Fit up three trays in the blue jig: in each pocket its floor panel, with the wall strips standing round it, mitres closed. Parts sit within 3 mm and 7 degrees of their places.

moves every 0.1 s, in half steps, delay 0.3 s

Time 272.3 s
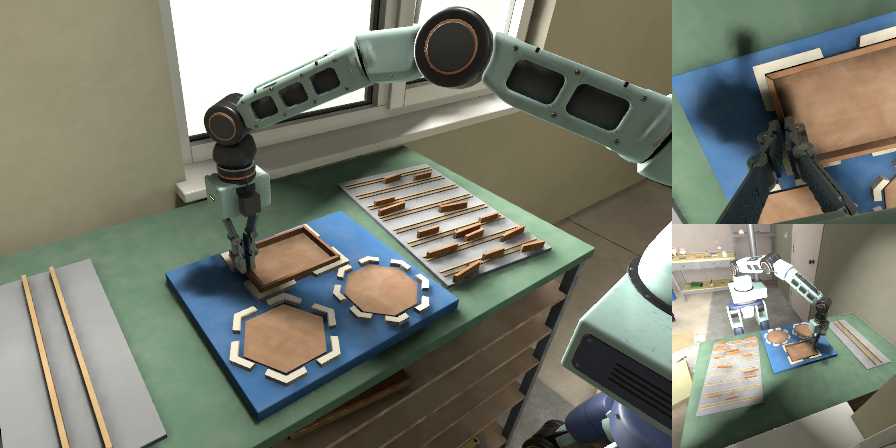C534 R461639424501600499580499559005e538534402

R500506500
R500506500
hold
hold
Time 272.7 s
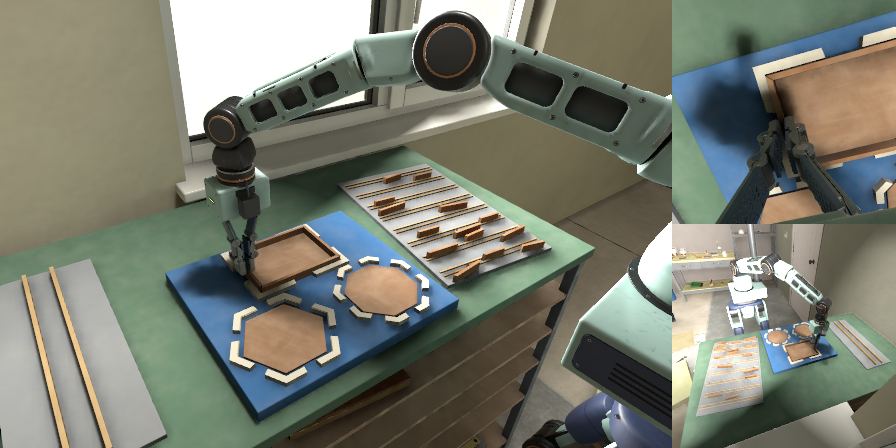C534 R461640424501600500581499559005e537535402

R500500500500500500511
hold
hold
hold
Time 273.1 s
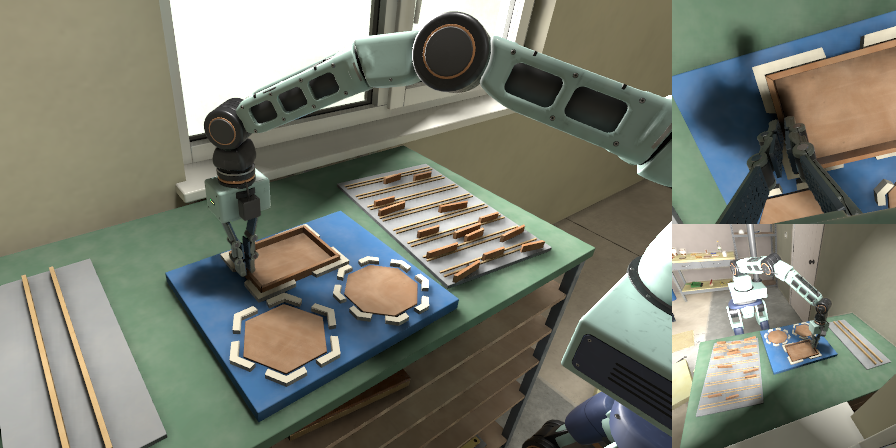C534 R461641424501600500580499559006e537536402

hold
R500494500
R502486502
R507474505500498500500e514480511
R516470511500494500500e521470516
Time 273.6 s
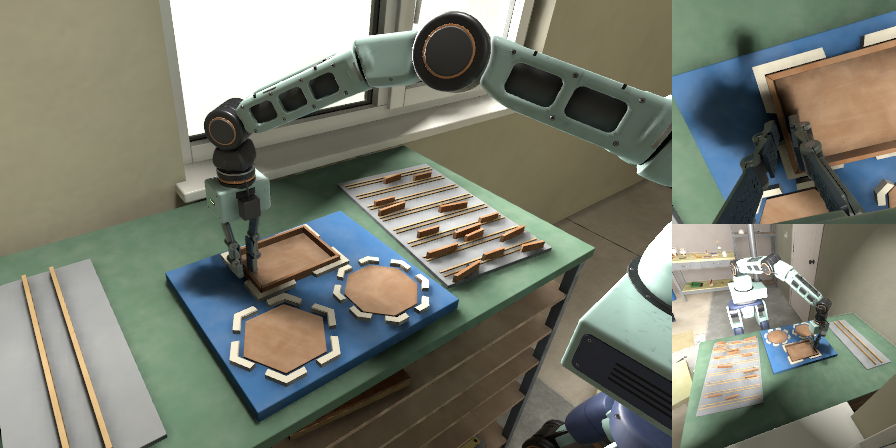C534 R461640424501600500580499559017e537536402

R539472525500486500500
R565480538500480500500
R588488556498474500500
R600496564498468498500
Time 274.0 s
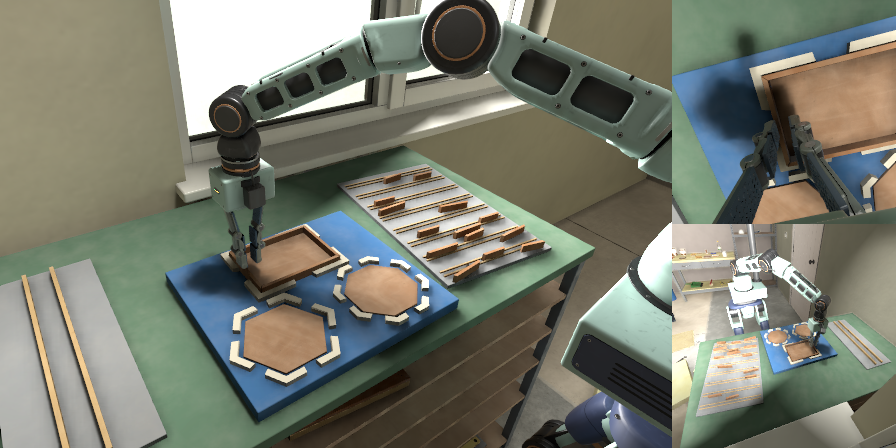C534 R462636426501600500579499561017e540531404

R605498567500466498500
R607496567500466500500
R607496567500466500500
R607496569500466498500
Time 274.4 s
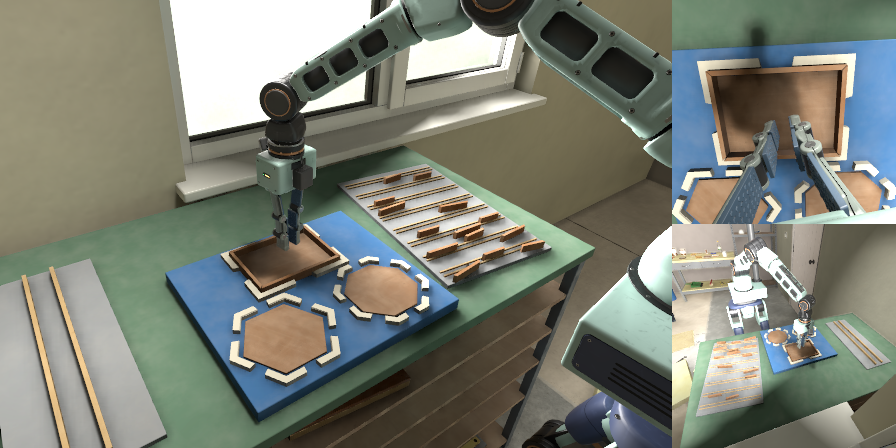C534 R480633437501600500566500575017e552519413

R605496567500466498500e575480540
R607496569500466498500e579484540
R609498568500466498500e578488534
R607500567500464498500e577492530
